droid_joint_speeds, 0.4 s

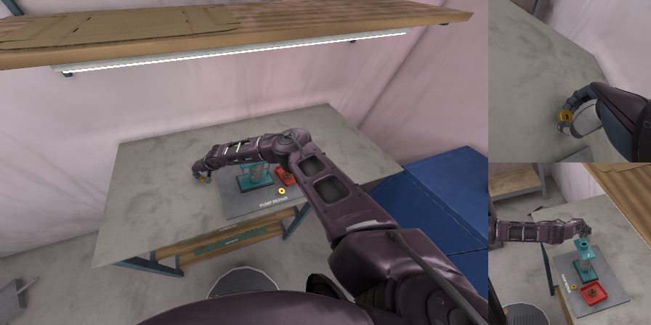R joints 78 4 -117 66 82 -23 10, 531 122 930, 0 0 -100, 50 87 0, 20, tips 13 22 105, 20 54 105, 5 56 105, -8 33 51, -17 33 46. Torso joints 810. Base. Head -7 52. Camera 127 -10 1524, 62 -8 -78, -12 -99 0

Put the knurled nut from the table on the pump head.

[0.42, 0.27, 0.10, 0.52, 0.29, -0.21, -0.20, 0.93, 0.001, 0.003, -0.001, -0.001, -0.003, 0.000, 0.001, -0.003, 0.000, 0.000, 0.002, -0.008, -0.003, 0.004, -0.008, 0.003, 0.000, 0.000, 0.000, 0.00, 0.00]
